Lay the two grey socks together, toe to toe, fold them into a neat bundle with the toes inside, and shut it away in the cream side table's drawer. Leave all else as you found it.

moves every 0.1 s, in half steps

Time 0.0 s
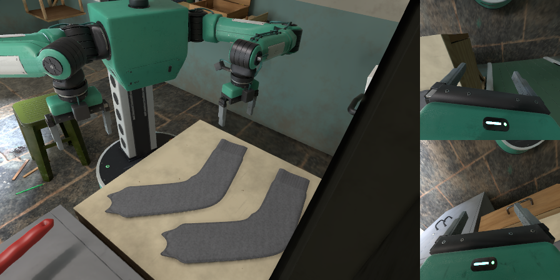C539 R432622389500600501580499559110e341580408 L534632437501600500581499559110e583590515

R501498503 L501498503
R501480503500502500500 L501486503500498500500
R505454504500506500500 L499464502500494500500
R530440506500512500500 L499438504500492500500
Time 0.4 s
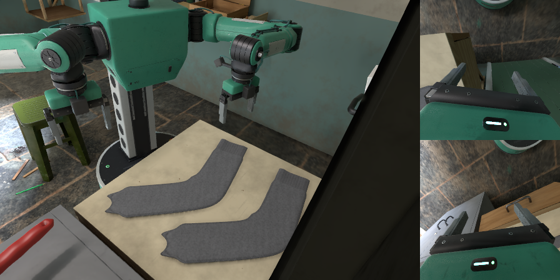C539 R433616389501600501582499557110e342579408 L534628437501600501579499561110e583588514

R569442507498516499500 L501420504500488500500
R603458508499518502500e597444466 L520414505499484502500e496436511
R619478510499518502500e611446467 L547422506499482502500e500432525
R628492511500518500500e619454469 L578442508498480499500e509458535
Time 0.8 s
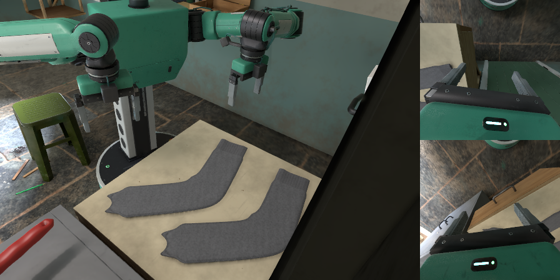C539 R454609390500600500589500546110e360568401 L540611437500600501572499570110e582577517

R630496511498518499500e621464475 L596470510500482500500e517492538
R630498509499518497500e625470482 L607490510500484500500e519506536
R628500511499518497500e625476488 L609500510500484500500e518510534
R628500511500518500500e627482495 L609500510498482499500e517510531
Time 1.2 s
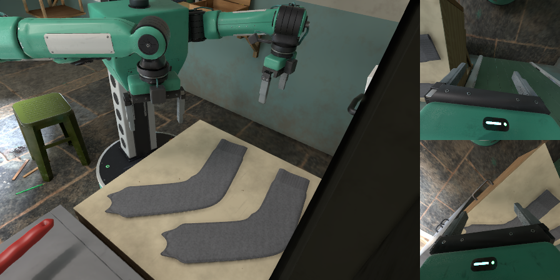C539 R481609392500600500594500534110e385561398 L562609439500600500562500578110e586576525

R628500511498516499500e631486501 L609502510498482499492e514510528
R628502511499518497500e628494509 L602508510500484500500e510510520
R628504509499520497477e629498518 L596512510500484500475
R614510508499518497500 L580514507501486498500
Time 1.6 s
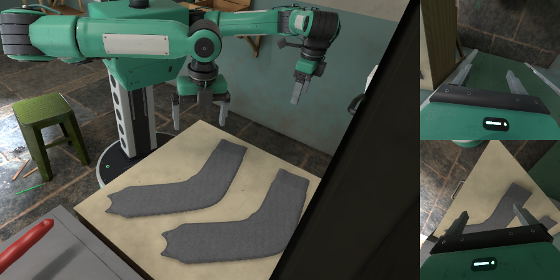C539 R508610394500600500598500521096e412559399 L584611440499600500552500585080e589578531

R597516506498514499460 L563514507501488498475
R576518505499510497474 L547516506499492497500
R560522504501508498469 L541518504498494499477
R548522502501506498500 L537518502500494500500
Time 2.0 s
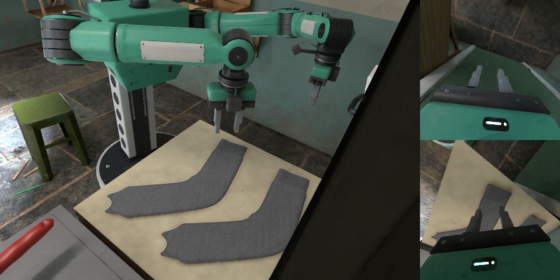C539 R524615395500600501599500514036e429561403 L594615441499600500547500588036e590580532

R542522502498506499500 L533516503500494500500
R529516502498504499500 L522512503
R512506502 L509504503
L497498501501498498500
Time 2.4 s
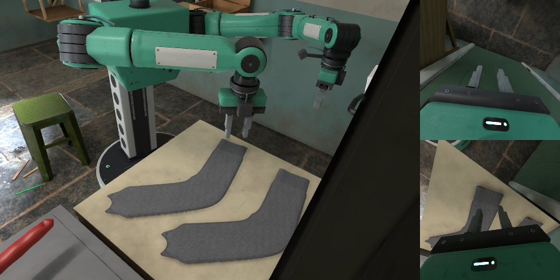C539 R529618395500600500599500511036e436564405 L599618442499600500545500589036e590582533

hold
L496498499
hold
hold
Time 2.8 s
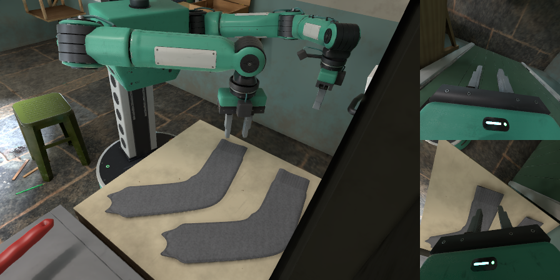C539 R529618395500600500599500511036e436564405 L599618441500600500544500590036e590582532

hold
R496496501 L495494502
hold
hold
hold
